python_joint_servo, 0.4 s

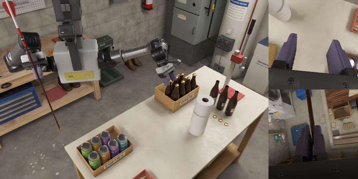R joints 125 13 -72 53 -100 87 -150, 643 -76 690, 73 20 -65, -23 97 4, 7. L joints -19 107 43 97 81 -89 -128, 480 575 472, 47 36 -81, 61 -79 0, 54. Torso joints 574. Base. Camera 1458 237 1264, -76 10 -65, 13 99 -1
right.servo_j([2.176, 0.219, -1.259, 0.924, -1.750, 1.510, -2.612])
right.gripper.move(0.007)
left.servo_j([-0.329, 1.874, 0.749, 1.685, 1.410, -1.547, -2.234])
left.gripper.move(0.054)
torso.move(0.574)
base.move(0.000, 0.000, 0.000)

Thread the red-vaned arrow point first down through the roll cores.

right.servo_j([2.172, 0.237, -1.268, 0.949, -1.764, 1.499, -2.633])
right.gripper.move(0.000)
